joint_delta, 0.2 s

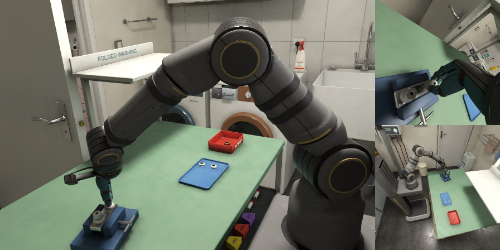R joints -36 32 -17 100 -39 39 93, 537 101 83, -1 1 -100, 75 -66 -1, 12, tips 14 26 105, 20 50 105, 6 50 104. Torso joints 581. Base. Camera 35 534 512, 48 -80 -36, -87 -49 -6

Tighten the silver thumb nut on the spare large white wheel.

R483625479295636779687488t499512496i499494498m499496499 B500500500
